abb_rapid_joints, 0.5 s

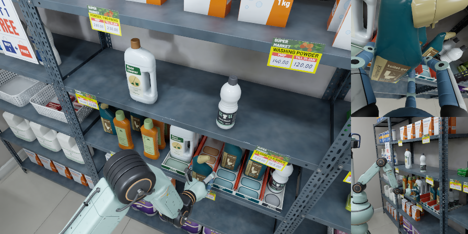R joints 31 37 124 -23 -61 97, 571 -249 146, 95 -17 -28, -17 -99 3, 73, tips 0 -80 144, 18 19 148, -20 19 150. Torso joints 313. Base. Camera -39 -378 1071, 66 30 -69, 41 -91 0
MoveAbsJ [30.6,36.9,123.8,-23.3,-60.8,96.8], vmax, fine, tool0;
g_MoveTo 73.2;
Set_thumb [0.0,-79.7,144.5];
Set_index [18.1,19.2,147.6];
Set_middle [-20.3,18.9,150.2];
Set_torso [313.1];
Set_base [0.0,0.0,0.0];

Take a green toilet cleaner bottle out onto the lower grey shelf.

MoveAbsJ [15.9,34.0,131.6,-6.4,-64.3,91.1], vmax, fine, tool0;
g_MoveTo 58.1;
Set_thumb [0.0,-48.5,149.5];
Set_index [13.6,-2.3,141.1];
Set_middle [-16.3,-2.0,145.8];
